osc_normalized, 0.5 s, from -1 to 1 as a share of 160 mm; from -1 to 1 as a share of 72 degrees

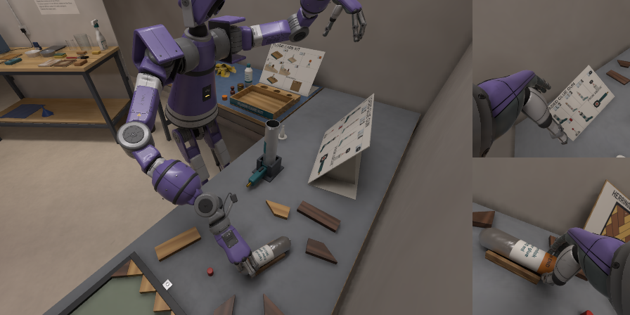R 617 -380 864, 30 7 -95, 92 -27 27, 39, tips 15 19 124, 24 73 125, 6 73 125, -10 40 61. L 464 320 1334, 0 0 -100, -100 0 0, 96, tips 15 12 123, 21 -106 124, 4 -106 125, -13 -107 122. Base. Camera 789 -593 1546, -52 53 -67, 74 68 -3

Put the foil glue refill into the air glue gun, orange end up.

[0.048, 0.161, 0.333, -0.018, 0.109, -0.008, 0.51, 0.000, 0.000, 0.000, 0.000, 0.000, 0.000, 0.000, 0.000, 0.000, 0.000, 0.007, -0.025, 0.000, 0.000, 0.000, 0.000, 0.000, 0.000, -1.00, 0.000, 0.000, 0.000, 0.000, 0.000, 0.000, 0.000, 0.000, 0.000, 0.000, 0.000, 0.000, 0.000, 0.000, 0.000]
